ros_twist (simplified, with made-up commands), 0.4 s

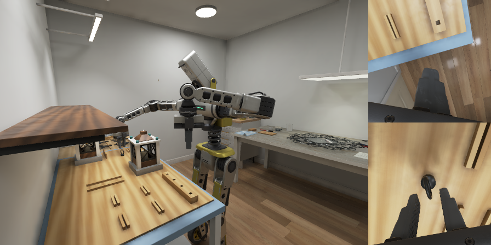R 511 -469 86, 0 0 -100, -91 -42 0, 29. L 434 336 285, 0 0 -100, -87 50 0, 0. Base. Camera 795 856 486, -54 -82 -17, -83 55 -1

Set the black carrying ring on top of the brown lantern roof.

right_twist: {linear: {x: 0.002, y: 0.000, z: -0.019}, angular: {x: 0.00, y: 0.01, z: 0.00}}
right_gripper: {position: 0.029}
left_twist: {linear: {x: 0.000, y: 0.000, z: 0.000}, angular: {x: 0.00, y: 0.00, z: 0.00}}
left_gripper: {position: 0.000}
cmd_vel: {linear: {x: 0.000, y: 0.000}, angular: {z: 0.000}}
